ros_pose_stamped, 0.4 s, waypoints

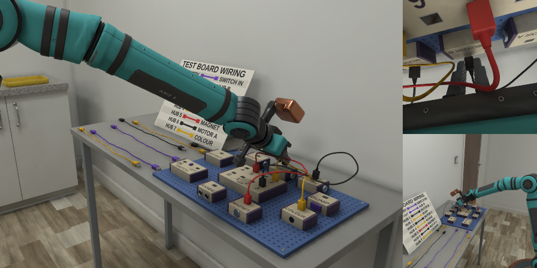R 662 -627 823, 66 -37 -66, 49 87 0, 14. Camera -285 -760 1199, 88 35 -31, 37 -93 0
pose: {position: {x: 0.6621, y: -0.6268, z: 0.8231}, orientation: {x: 0.232, y: 0.880, z: -0.104, w: 0.402}}
gripper: {position: 0.0142}

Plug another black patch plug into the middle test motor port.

pose: {position: {x: 0.6634, y: -0.6276, z: 0.8128}, orientation: {x: 0.233, y: 0.880, z: -0.104, w: 0.401}}
gripper: {position: 0.0042}
